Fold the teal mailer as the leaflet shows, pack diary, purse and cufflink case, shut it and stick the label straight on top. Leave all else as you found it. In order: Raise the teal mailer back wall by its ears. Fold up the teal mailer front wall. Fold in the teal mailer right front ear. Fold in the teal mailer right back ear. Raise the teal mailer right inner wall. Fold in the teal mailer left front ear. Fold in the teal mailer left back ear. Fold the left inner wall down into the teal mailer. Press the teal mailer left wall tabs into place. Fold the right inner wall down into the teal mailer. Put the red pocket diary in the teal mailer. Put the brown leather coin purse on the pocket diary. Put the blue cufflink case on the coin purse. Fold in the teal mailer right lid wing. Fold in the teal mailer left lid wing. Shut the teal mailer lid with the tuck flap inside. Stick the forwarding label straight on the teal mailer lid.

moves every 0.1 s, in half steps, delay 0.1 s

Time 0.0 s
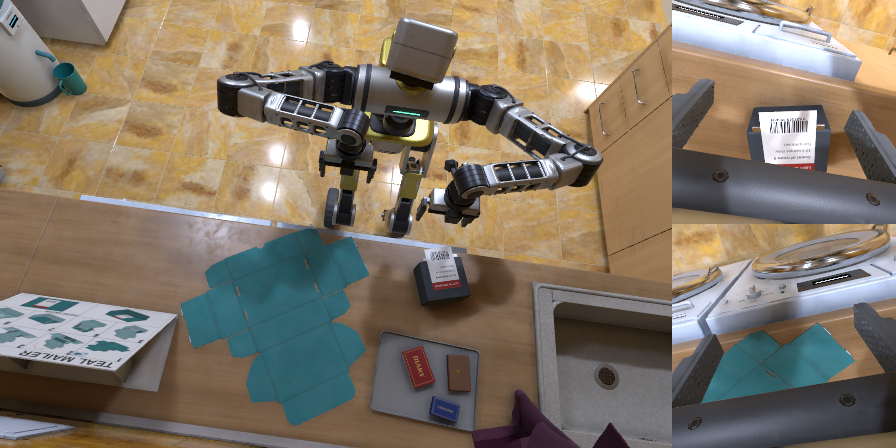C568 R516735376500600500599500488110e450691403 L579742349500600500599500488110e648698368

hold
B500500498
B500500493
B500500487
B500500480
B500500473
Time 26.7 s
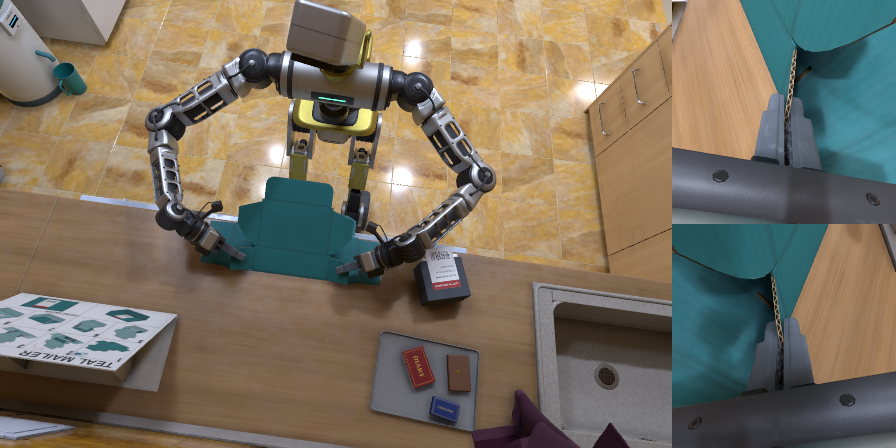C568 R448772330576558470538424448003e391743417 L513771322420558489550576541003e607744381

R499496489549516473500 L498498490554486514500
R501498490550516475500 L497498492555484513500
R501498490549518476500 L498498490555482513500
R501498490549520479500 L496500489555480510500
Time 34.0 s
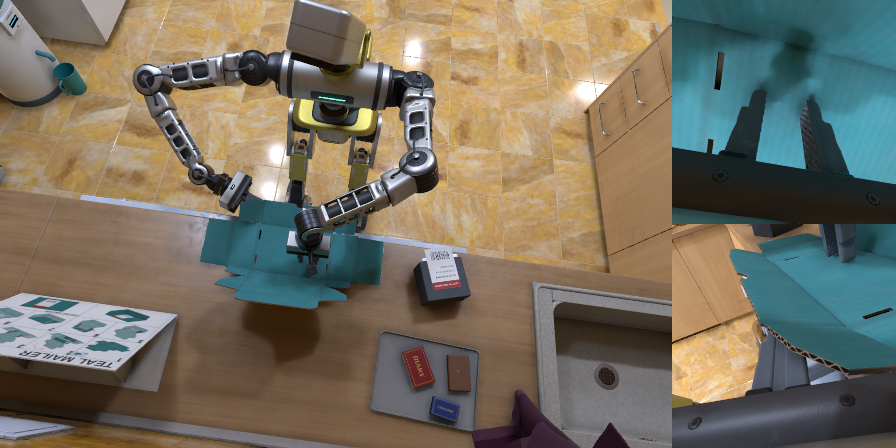C568 R463772368590520461460501408000e380735447 L492777331498599489401500511030e557706366

R522470461514494539500
R526476457514494539500
R527482452513494540500
R525492453515494541500
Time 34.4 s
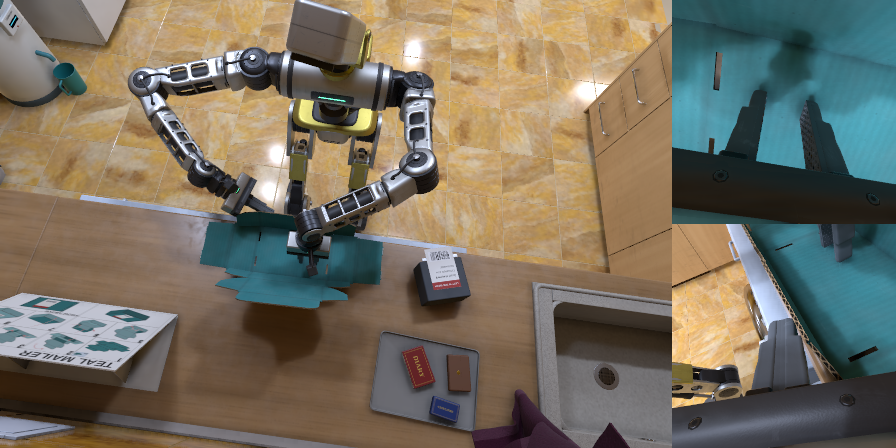C568 R467767361582548469464500407000e380729438 L492778330498599489401499511030e557707365

R523496454513494537500e533460409 Le498504499
R519506450509492529500 L500510503
R513514448504492517500
R508522457502494507500
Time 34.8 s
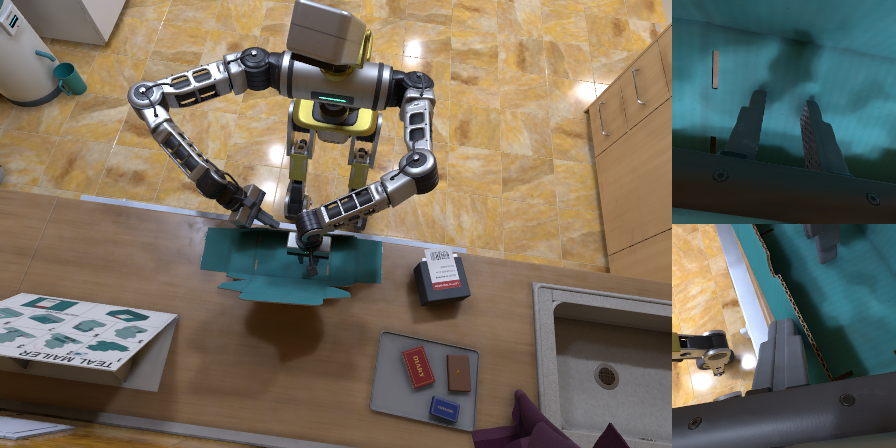C568 R470766351568570478470500405000e386722420 L493778330498599489401500511030e557707365

R504524467
R503516481
hold
hold
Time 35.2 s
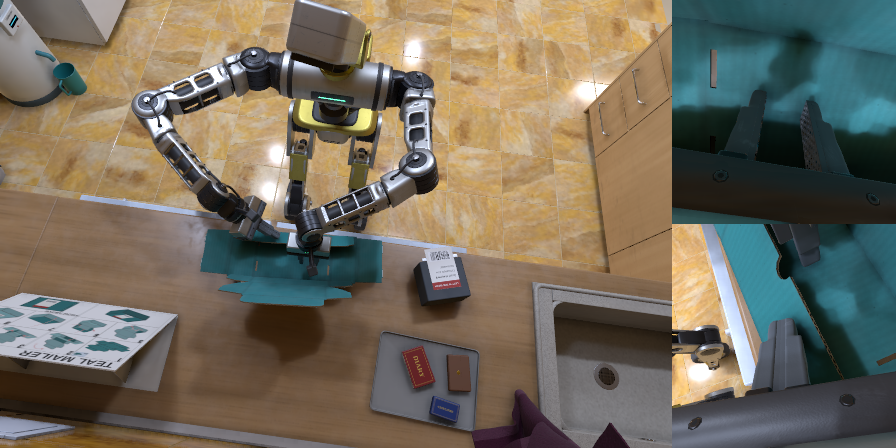C568 R470769346567571480471500404000e390723414 L493779330499599489401500511030e557707365

R503506497
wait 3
R503504503
R504490535
R504478572
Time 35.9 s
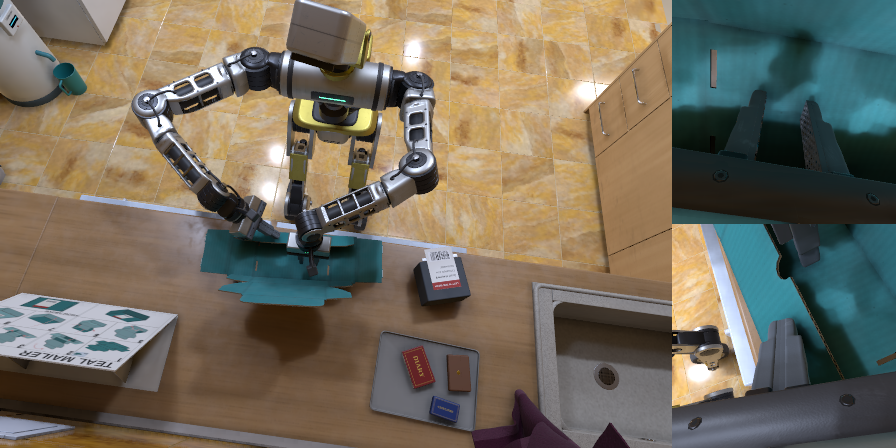C568 R470769346567571479471500404000e389723414 L493779330499599489401500511030e557707365

R503490586506504500500
R499508581513510498500
R492516556525524498500
R483512530537536497500
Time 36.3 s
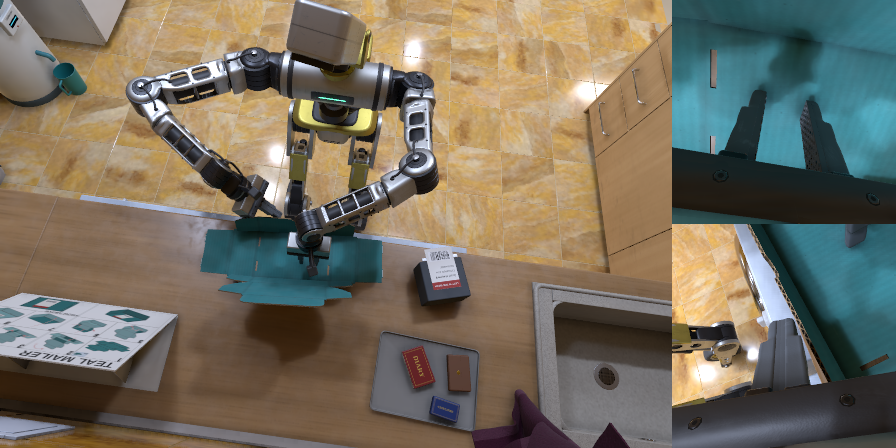C568 R471767362567571479467503406000e384722425 L493779330499599489401500511030e557707365

R477510515542542497500
R471510512545544496500e497490513
R467508508544544498500e495488515
R462508507542544497500e494492519
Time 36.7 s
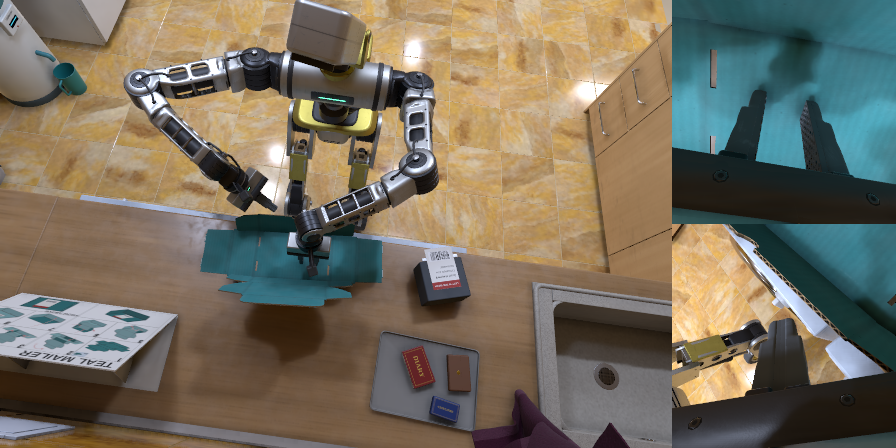C568 R466769367563576482442530424000e382720430 L493779330499599489401500511030e557707365

R461508506542544497500
R456508505544544498500
R456508505544544498500
R455508504543544499500
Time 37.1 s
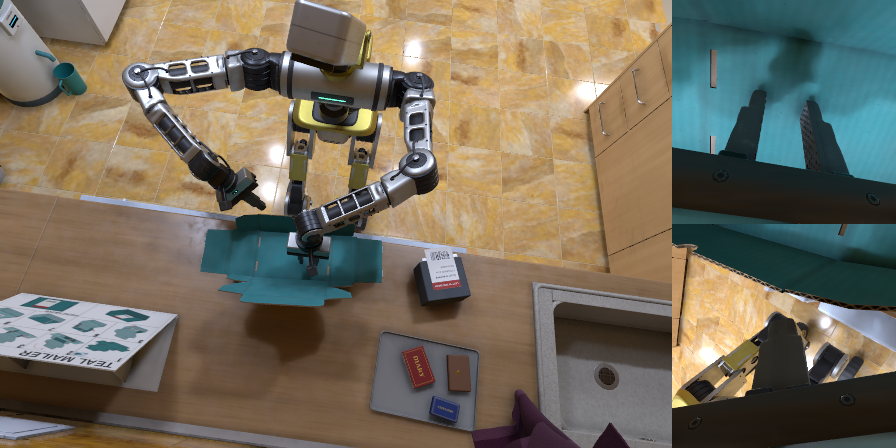C568 R458771369559579486423551460000e381719433 L493779330499599489401500511030e557707365

R453508502543544499500
R456508502538540498500
R473504501525524498500
R490502499508508499500
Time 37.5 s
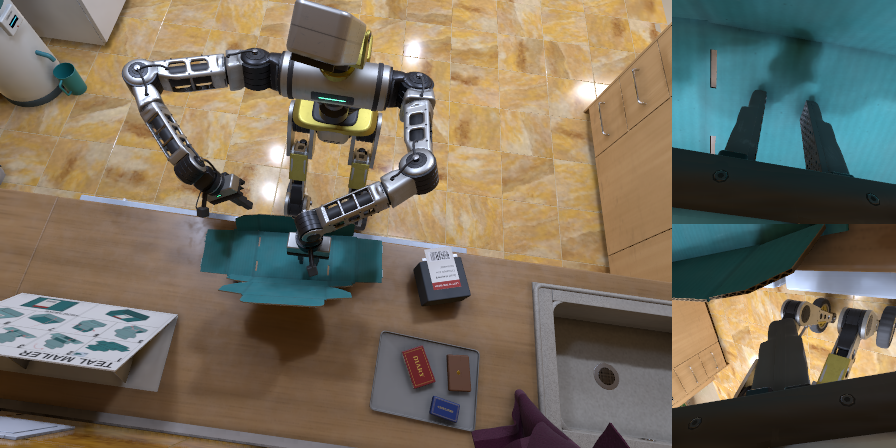C568 R448772370557582493418557504000e381720436 L493779330499599489401500511030e557707365

hold
hold
R500500500500500500500
hold
R492500472500496500500
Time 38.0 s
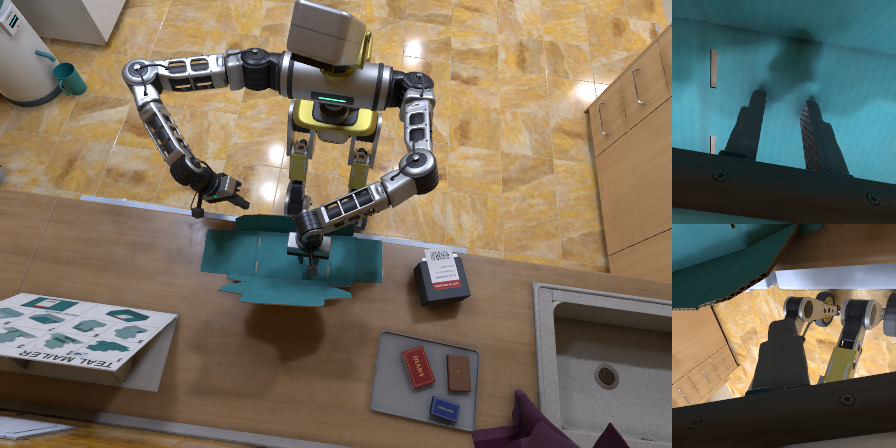C568 R447773370557582494419557509000e381720436 L493779330499599489401500511030e557707365

R476500427500490500500
R475502403500488500500
R490502410e532492422
R511502425500498506500e534486432
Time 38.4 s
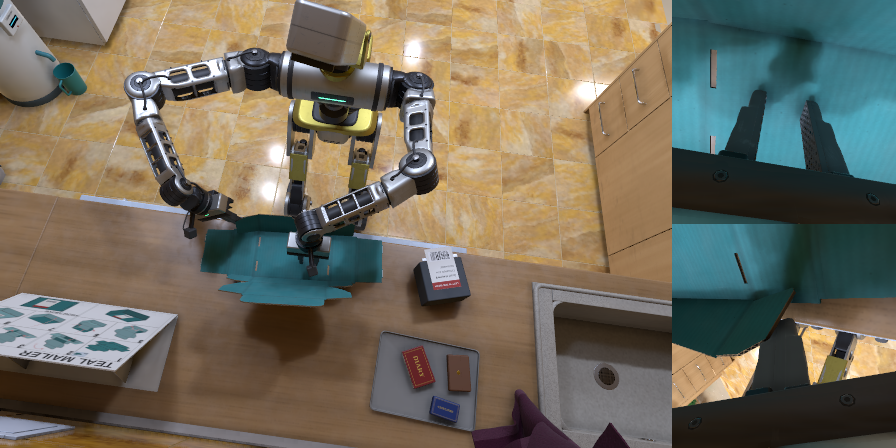C568 R443773355558582497418558504000e384719425 L493779330499599489401500511030e557707365

R527502434500500513500
R542504444498500514500
R553506459498502514500
R562510477500502516500
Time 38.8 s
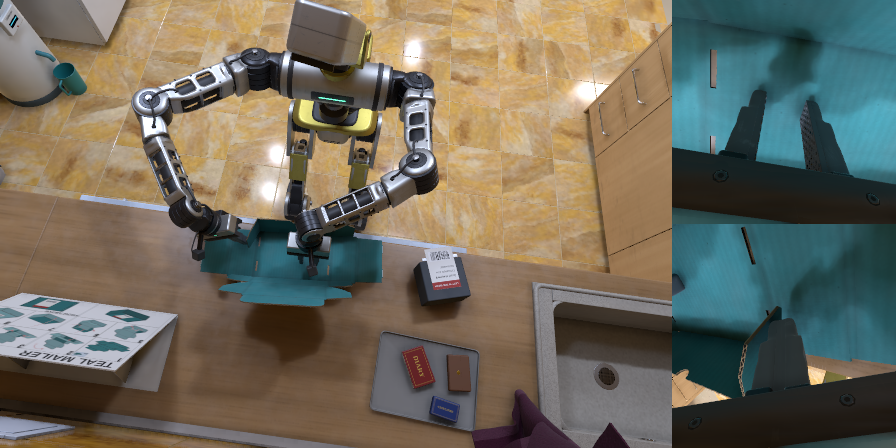C568 R450773342551586498414551503000e392716410 L493779330499599489401500511030e557707365

R566512493500502516500
R560510507501500511500
R545506515
R525504514
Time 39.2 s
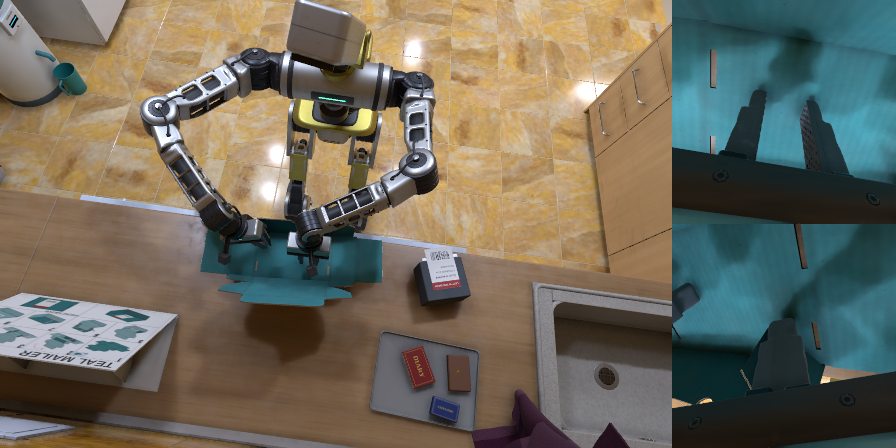C568 R463775341542591498409542504000e400713402 L493779330499599489401500511030e557707365

R510502506
hold
hold
R500502500
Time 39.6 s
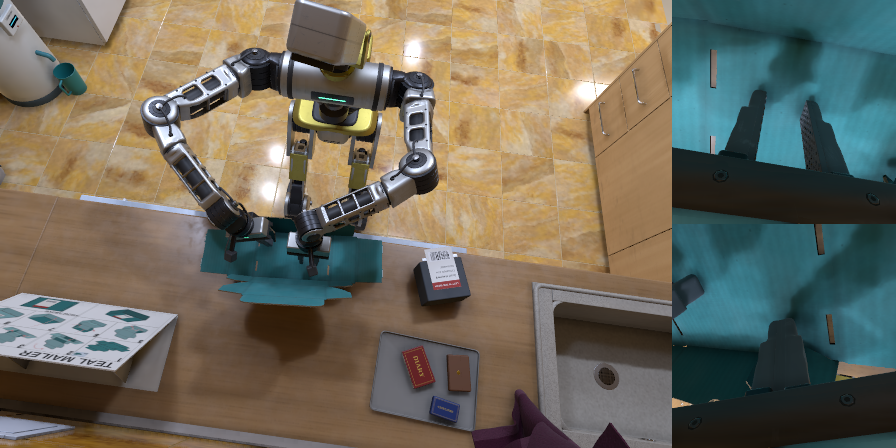C568 R465775343542591498409542504000e400713401 L493779330499599489401500511030e557707365

hold
R478500495500500497500
R442494482500500494500
R413490481498500487500
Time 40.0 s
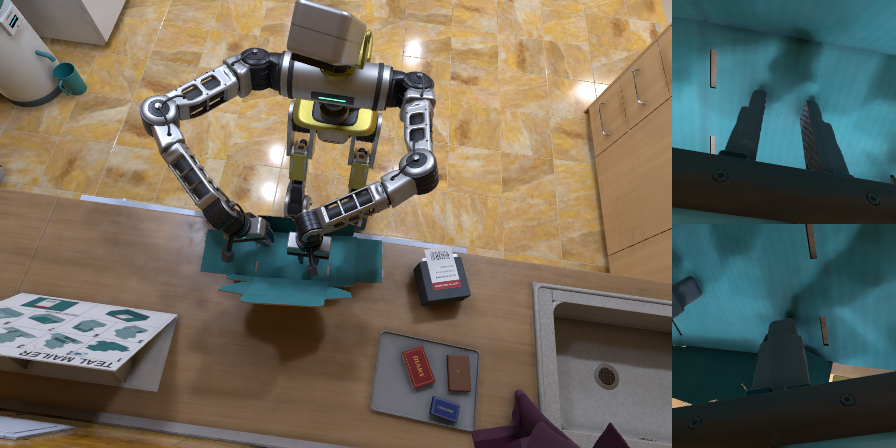C568 R462775342543590498410544504000e399713402 L493779330499599489401500511030e557707365

R407488492497502479500e460514547
R410488486497504476500e469518537
R417488461494504476500
R428496439493504478500
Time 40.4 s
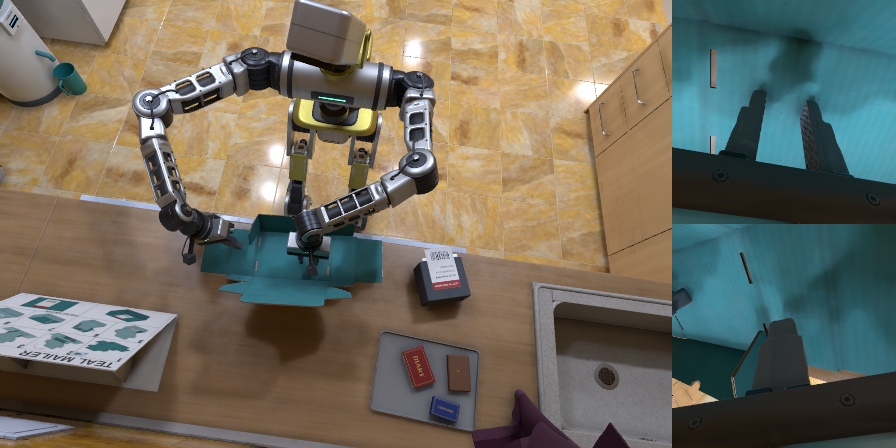C568 R442772338556582495418557504000e393717410 L493779330499599489401500511030e557707365

R440500425493504481500
R458502422495504485500
R484504426495504488500
R506506429495504490500
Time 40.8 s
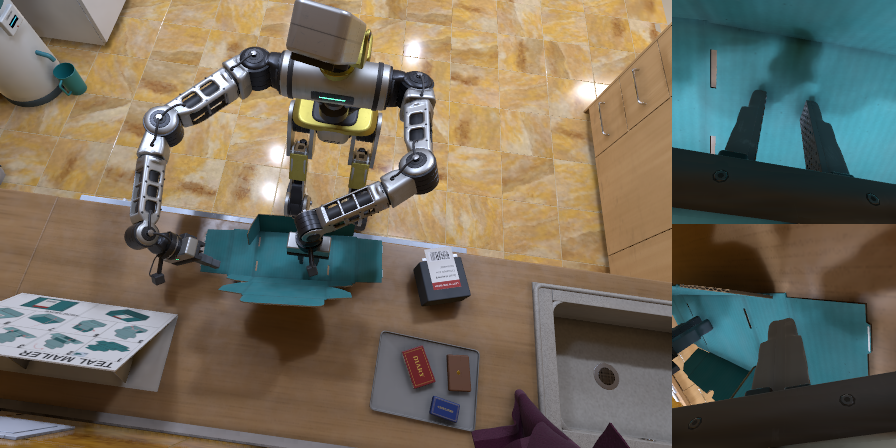C568 R430772323567573489426568503000e398723402 L493779330499599489401500511030e557707365

R538506437495506493500
R571504448494506498500
R565502466494506500500
R533502486
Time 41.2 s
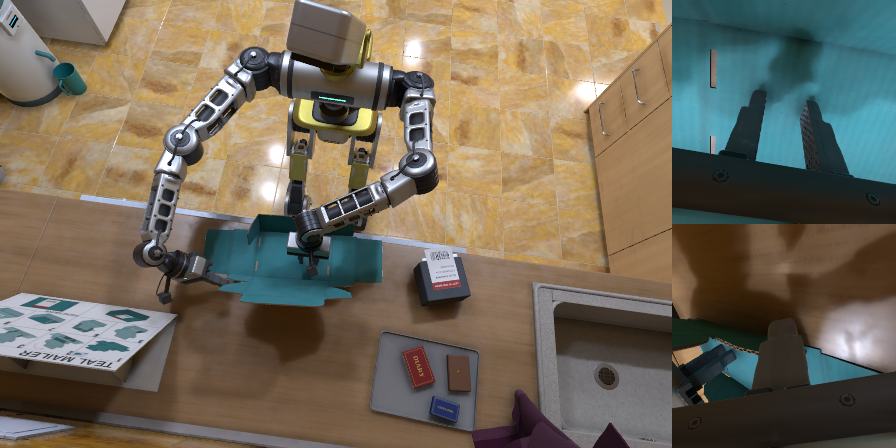C568 R440772311570570484430571503000e411727391 L493779330499599489401500511030e557707365

hold
R498500499
hold
R497500510499502502500
R492500530494504500500
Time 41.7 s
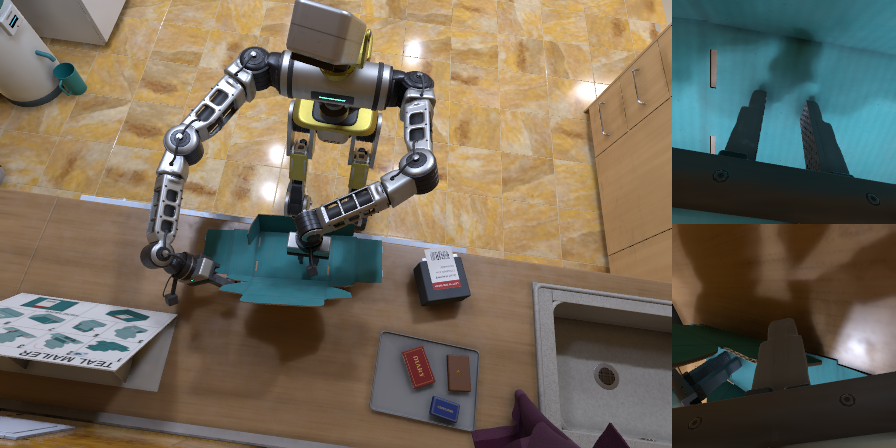C568 R442773310569570482429571503000e412727391 L493779330499599489401500511030e557707365

R489500546492508501500
R497502553489512504500
R509502555485514508500e431478578 Le500504500
R521502552483516514500e446468572
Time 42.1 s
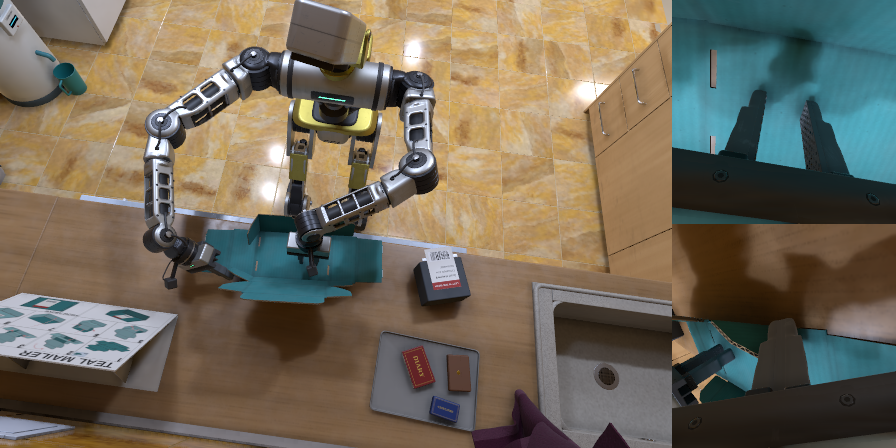C568 R441773319567570474428570504000e397725404 L493779330499599489401500511030e557707365

R531502547482516518500
R547504540486512522500
R561508531493506523500
R569508514498500527500
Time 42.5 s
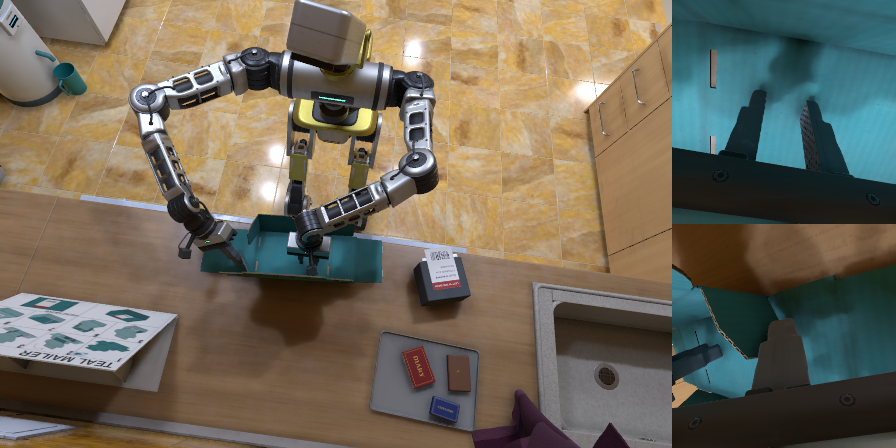C568 R447773329553574458420560504000e389718416 L493779330499599489401500511030e557707365

R569512496501500530500
R558510484502500523500
R544508479
R524506484
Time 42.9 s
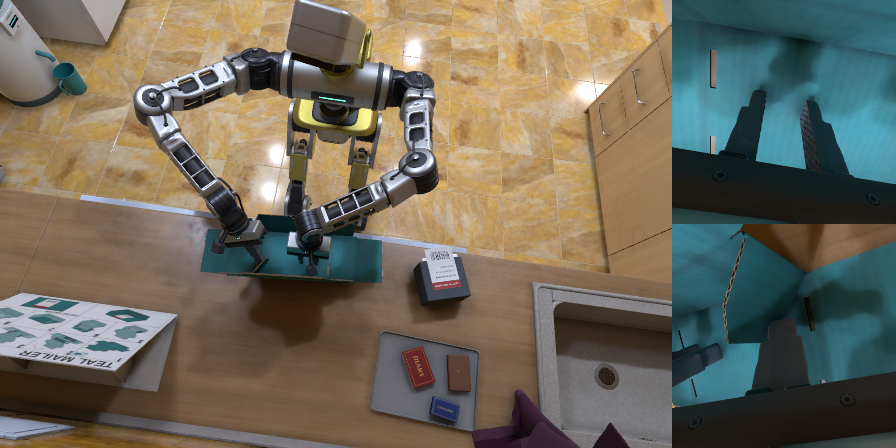C568 R461775329537582457410543504000e397709406 L493779330499599489401500511030e557707365

hold
R501500496500500500500
hold
hold
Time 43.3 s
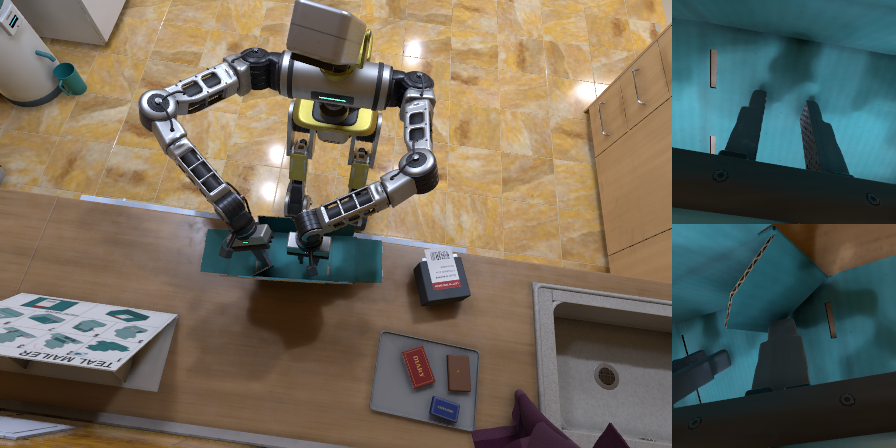C568 R464775327537583458409542504000e400709403 L493779330499599489401500511030e557707365

hold
R478500507500500494500
R444496523500500484500
R420494523501500480500
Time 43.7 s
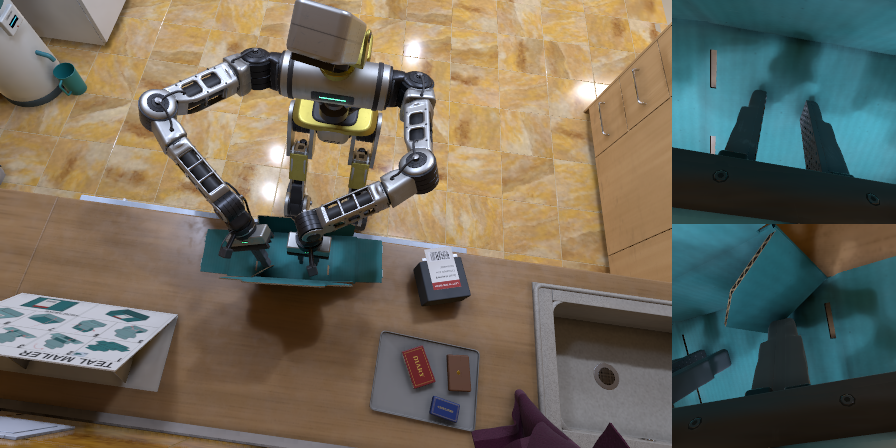C568 R463775327538582458410544504000e398709404 L493779330498599489401500511030e557707365

R414492508503498481500
R426494500508496494500
R445496506517494511500
R457496513520492523500
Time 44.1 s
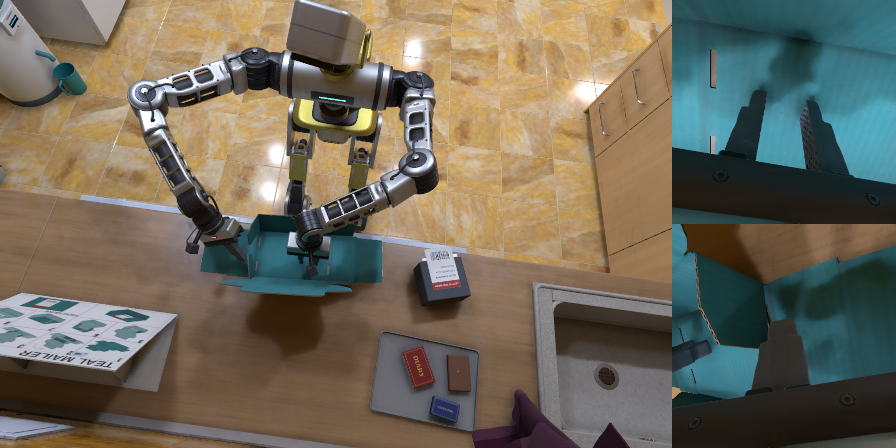C568 R446773331547579460415553504000e389716416 L493779330499599489401500511030e557707365

R457496516522490527500
R454498516523490525500e516472485
R456498518523490525500
R456498515522492527500
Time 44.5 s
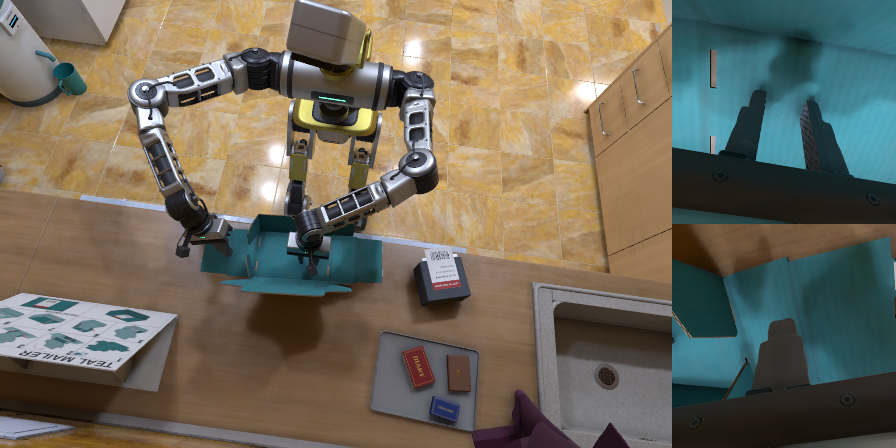C568 R436773334535591477407537505000e391711413 L493779330499599489401500511030e557707365

R453502512521494528500
R448508508521496528500
R446514501518496528500
R462512499513498522500
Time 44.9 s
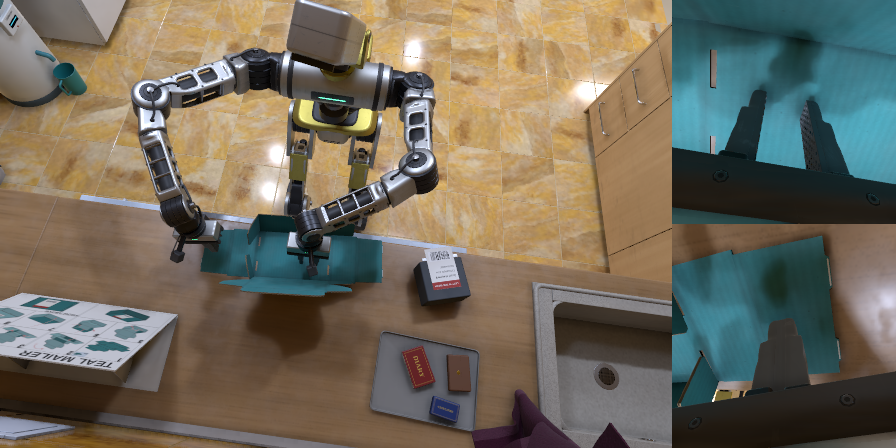C568 R426773337517598493402517505000e395708409 L493779330499599489401500511030e557707365

R483506499
hold
hold
hold
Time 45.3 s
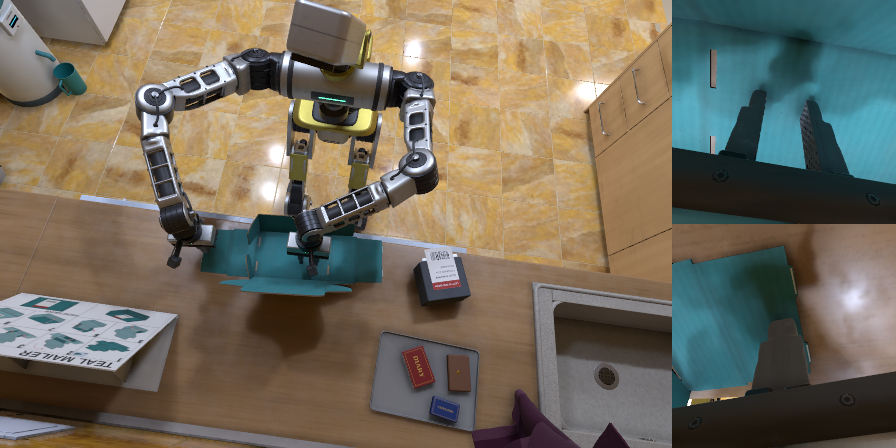C568 R421774337507600499400507505000e398707406 L493779330499599489401500511030e557707365

hold
R501508498502500501540
R503514500502500501540
R506518500500500500540
R506516500498500499523
R504516498
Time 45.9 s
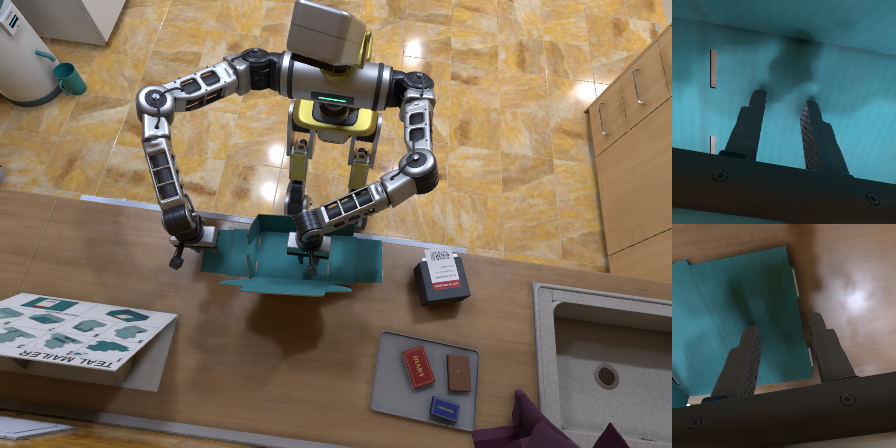C568 R422776337507600500400507505040e398708405 L493779330499599489401500511030e557707365

R504516498
R508512499
R511504499
R514502499
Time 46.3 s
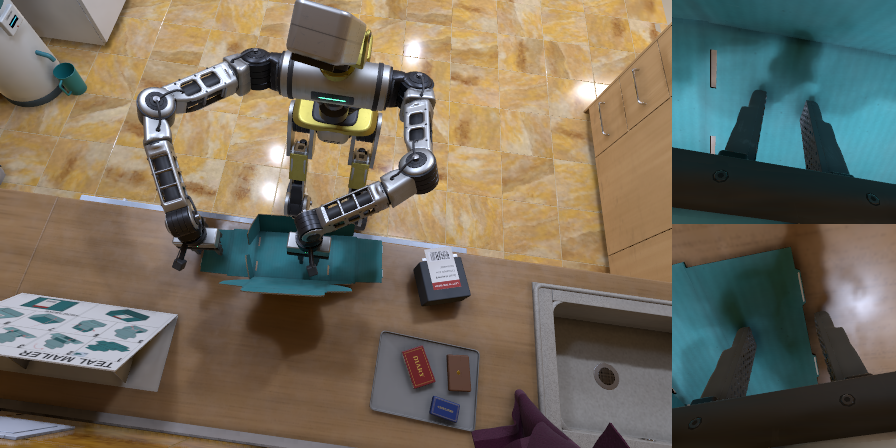C568 R423779337507600499400507505051e398709405 L493779330499599489401500511030e557707365

R514500499
R510496498
R507486498
R508468499
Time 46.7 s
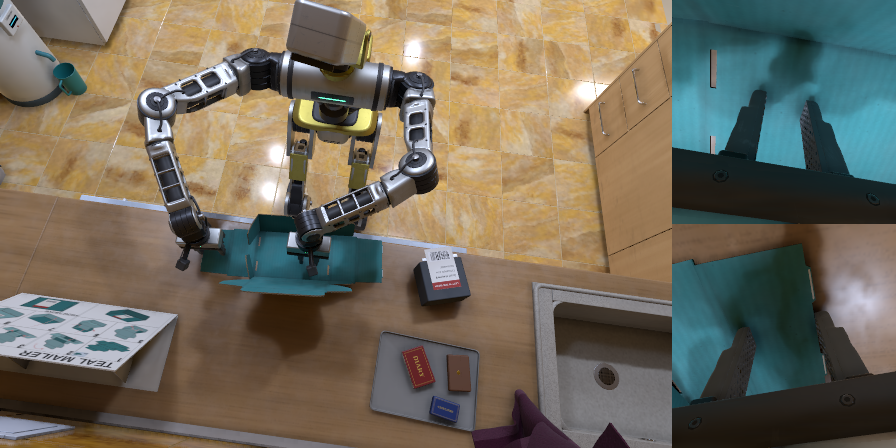C568 R424779337506600499400506505051e399709404 L493779330499599489401500511030e557707365

R513456498
R520452498
R528454498
R537460497e516472493
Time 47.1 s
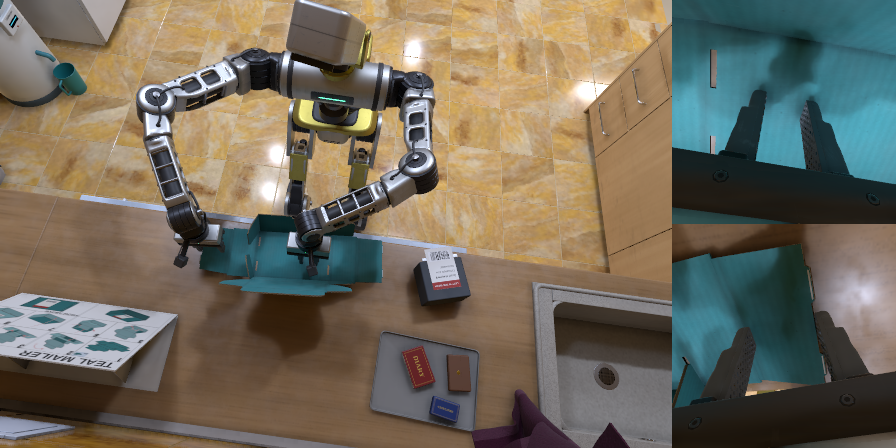C568 R426771337506600499400506505052e399706405 L493779331499599489401500511030e557707365

R537466497e515478492
R506480500499500489500e495500503
R469498500500500479500e476518519
R452520501501500474500
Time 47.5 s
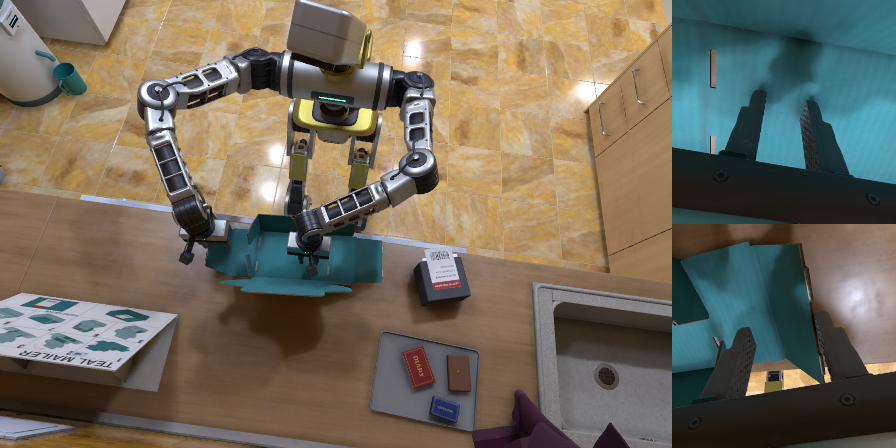C568 R430764337509600499400509505051e401702404 L493779331498599489401500511030e557707365

R459538499500500476500
R477554499498500475500
R497558500498500475500
R513538500499500483500
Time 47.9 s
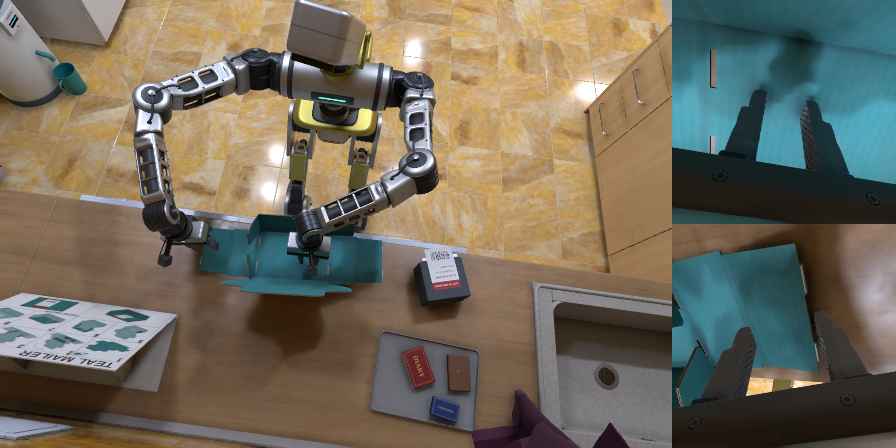C568 R422771337527596499404527505051e395710408 L493779331499599489401500511030e557707365

R523508498
R525476498498500496500
R523456498498500493500
R528448498496502489500
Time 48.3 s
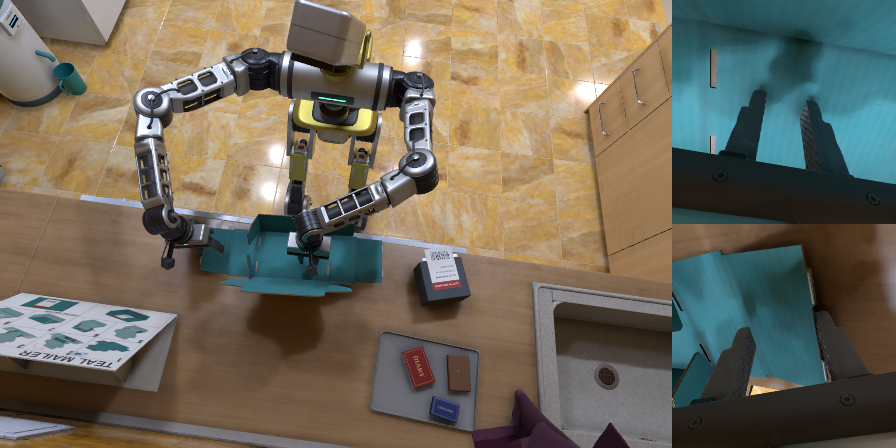C568 R426774337535594498406535505051e394713409 L493779331499599489401500511030e557707365

R534446497493502486500
R535446499492502485500
R537450497492504485500
R545450496491506482500
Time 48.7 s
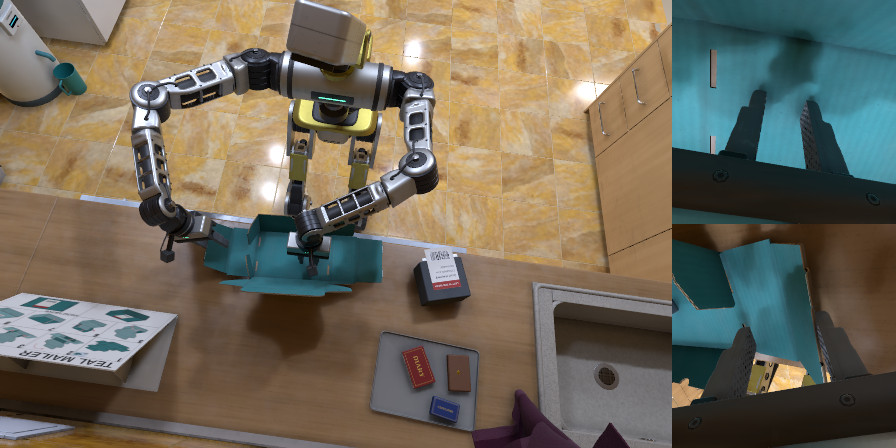C568 R432762337543590493410543504051e393710411 L493779331499599489401500511030e557707365

R552448497488506480500
R561452497490506478500e494490513
R565458498491506479500
R571468497491506482500
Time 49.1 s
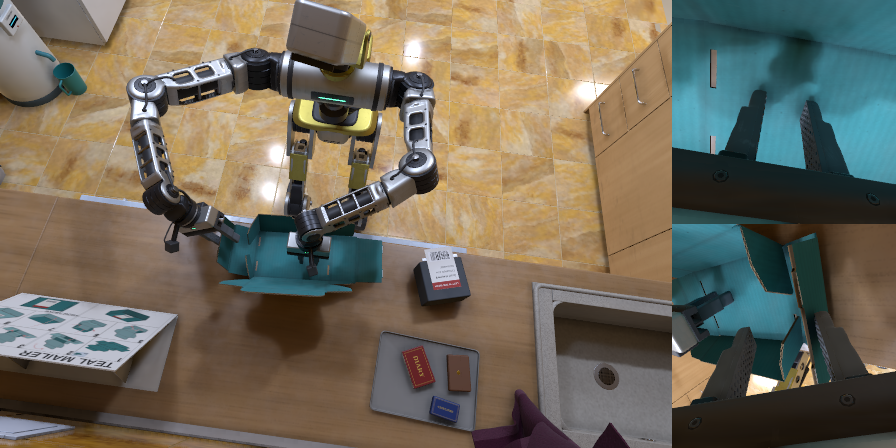C568 R443751336555582484417556504051e392708414 L493779331499599489401500511030e557707365

R574478497491506482500
R575490495493506484500
R572500496495504485500
R558504497495504488500
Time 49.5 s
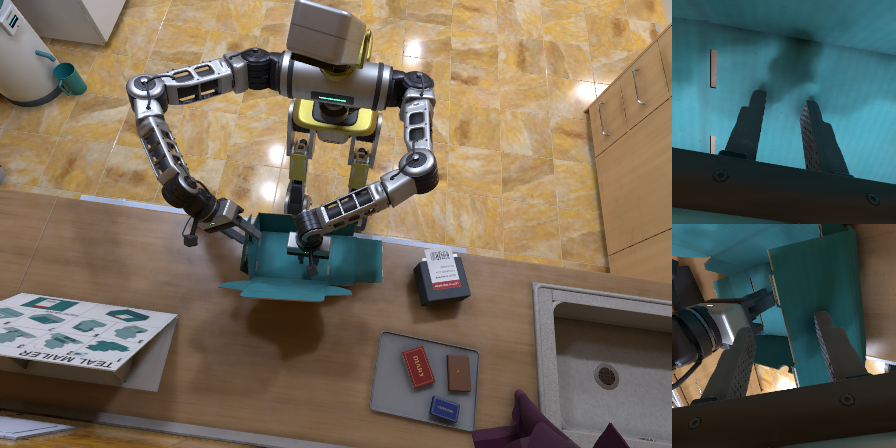C568 R458746335563574476425566504051e392708413 L493779331499599489401500511030e557707365

R541506498495504490500
R523506498
R501502498500500500500
R455496501501498514500
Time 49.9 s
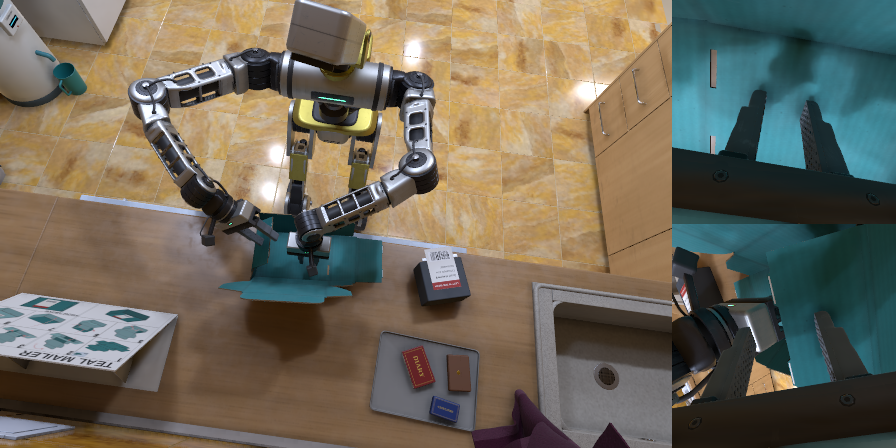C568 R468747335567569472429571503051e393709411 L493779331499599489401500511030e557707365

R412486501504498529500e496472517
R412462501509496545500e516446503
R435440500512494550500e536432486
R466454500510496535500
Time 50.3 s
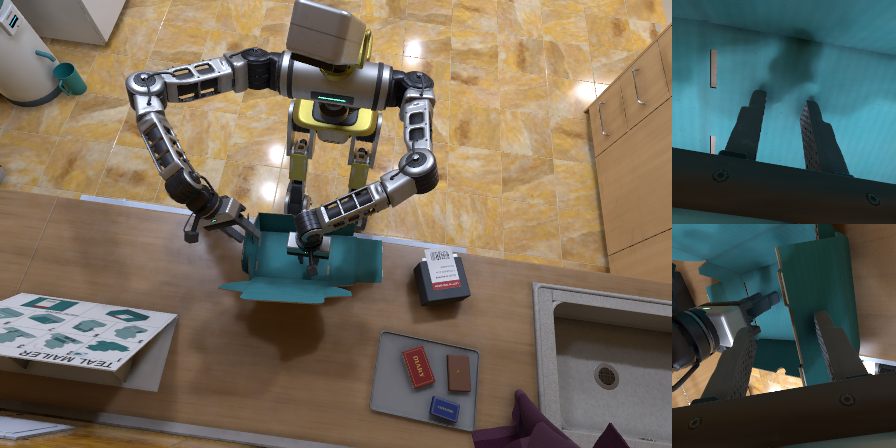C568 R454743336553581476417556504051e393703413 L493779331499599489401500511030e557707365

hold
R494500500
hold
R500500497500500500480 L500510503503500500470
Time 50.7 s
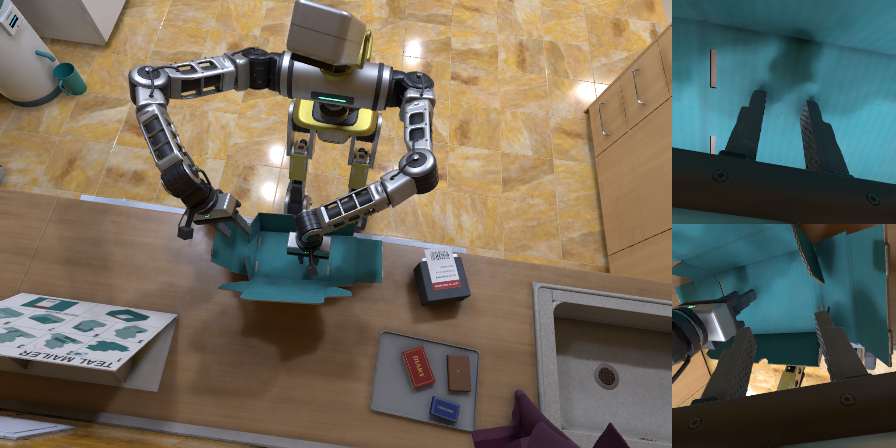C568 R450737336541589481410542504051e397697411 L493779331499599489401500511030e557707365

R516508493501500511500 L500482497501496498500
R541518485504498529500 L500440487500492500500
R558526481505498544500 L506406492501490508500
R558534481505498546500 L520402514503492518500
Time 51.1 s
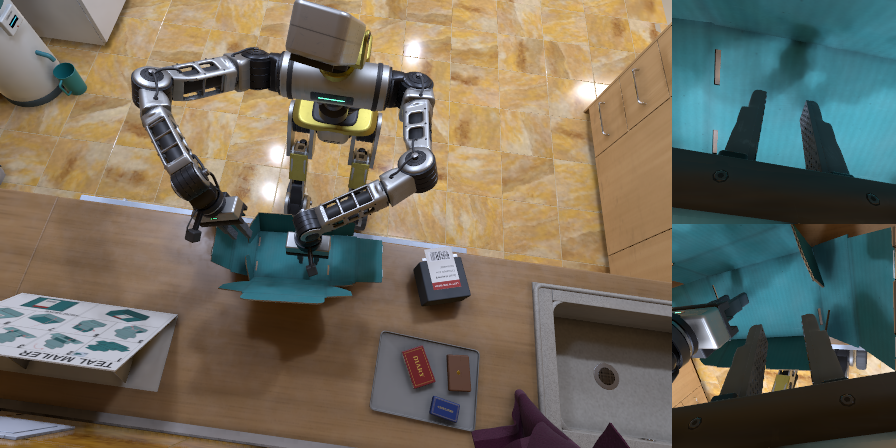C568 R454739334532593482406533504031e402694407 L493773329500599489400500508030e557705366

R550542485506500536500 L531416537502496528500
R540548490505500522500 L541432556504498535500
R532552490502500513500 L551454573507500535500
R524554494503500508500 L556472582508502531500
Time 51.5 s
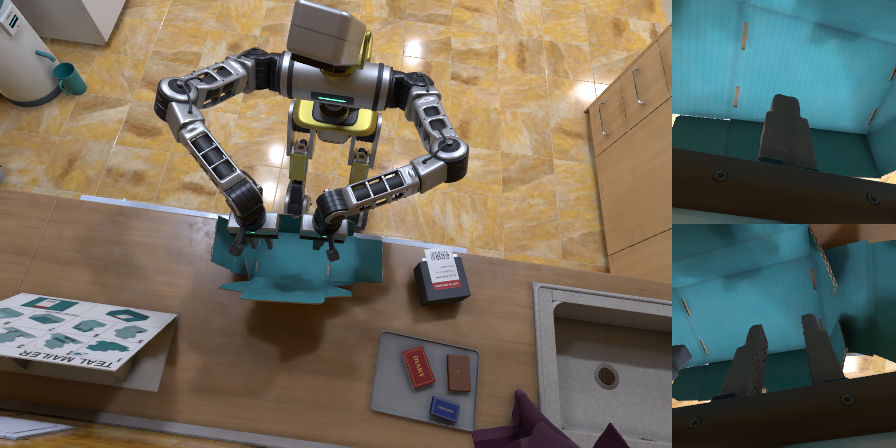C568 R465747331506599487400507505031e418690396 L499755336481598491402481504000e576697369

R520556496503500505500 L559494585509504529500
R515558497503500505500 L561510583511504530500
R510562498 L556534574512504529500
R506564500500500503500e509520487 L550560558509504526500
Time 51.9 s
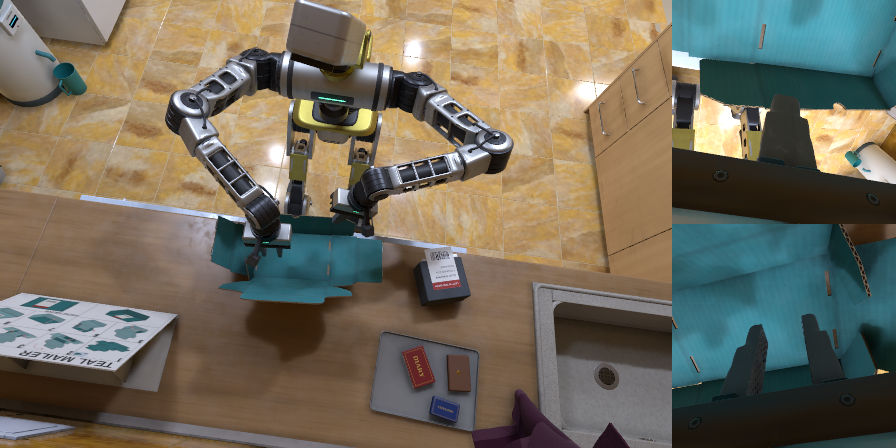C568 R469760330501599489400501505031e424695391 L512752354459591497409459504000e603702378

R500566500e508518488 L538582535506502521500
R497562500e501522490 L526596512504502517500
R497554500 L513576500501502511500
R500546500 L504534498500500506500
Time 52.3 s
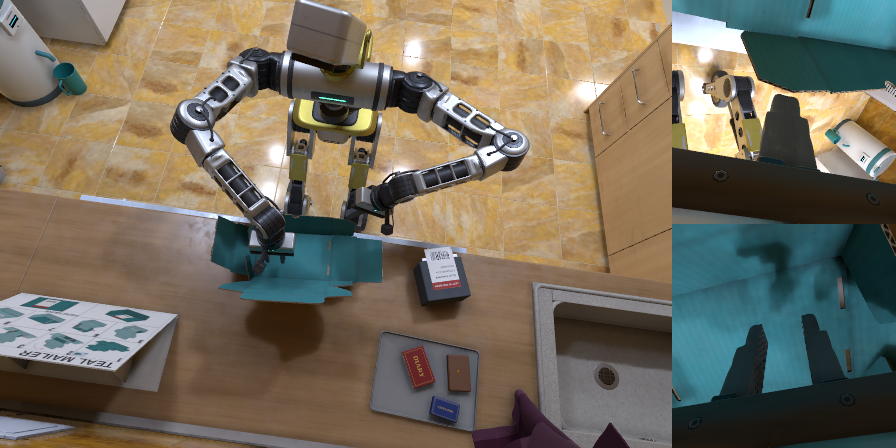C568 R470773330499599490400500505031e425699388 L520768362445583502417445504000e617715387

R502530501
hold
hold
hold
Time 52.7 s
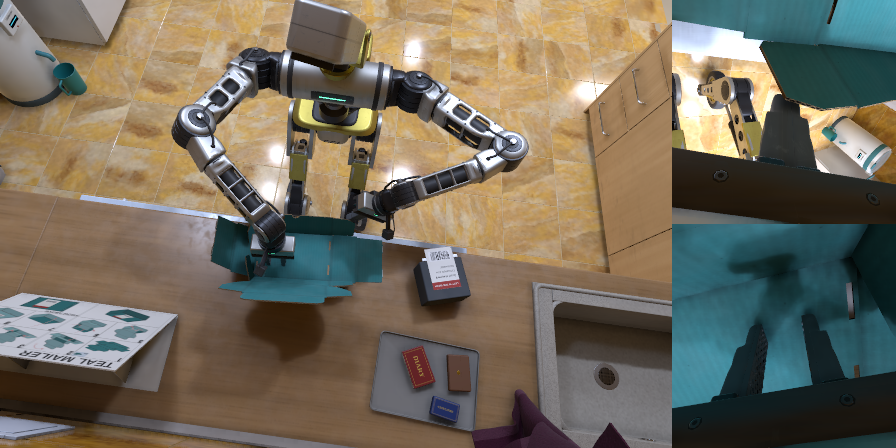C568 R470779330499599489400500505031e425702387 L521772362442582502418442504000e618717388

hold
hold
L500500497
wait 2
L500502494
L508502470
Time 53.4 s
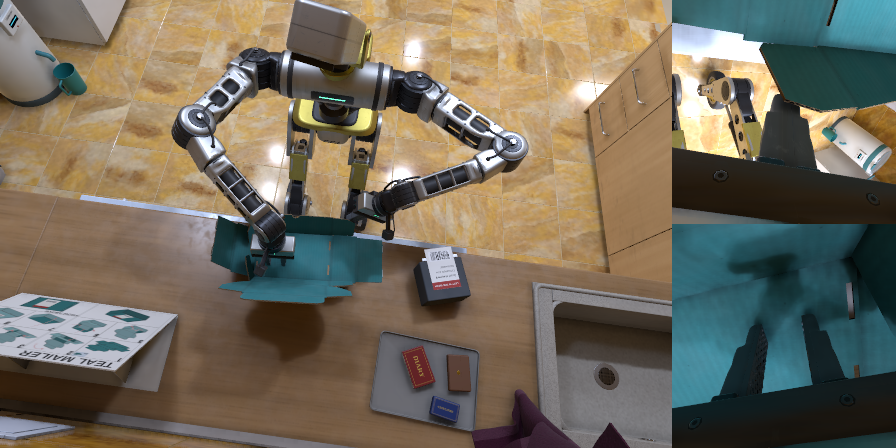C568 R470779330499599489400500505031e425702387 L521772361443582502418442504000e618717388

L512500442
L506500429
L493502428500500497500e463492466
L475502434499500492500e448484456
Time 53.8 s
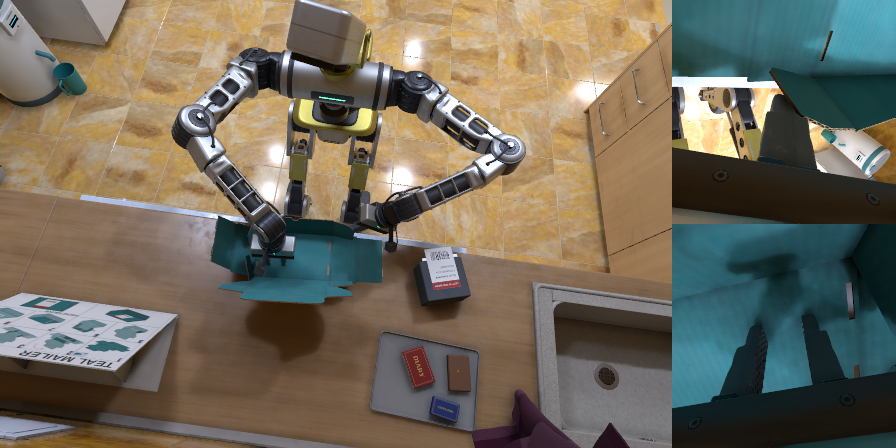C568 R470779330499599489400500505031e425702387 L522772351442582503418442504000e616718385

R499510502 L461502441498498487500e435486450
L448506456499498486500
L438508471499500486500
L434510491499500486500
